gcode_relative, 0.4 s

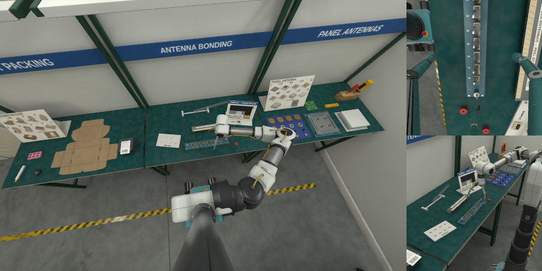R 468 -209 95, 0 0 -100, 86 -51 0, 175, tips 0 -97 200, 84 48 200, -84 48 199. Base. Camera 38 -18 1160, 41 -6 -91, -16 -99 0

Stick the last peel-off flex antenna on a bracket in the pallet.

G91 G1 X-1.5 Y17.1 Z13.4 A7.6 B3.2 C-3.3 S174.9
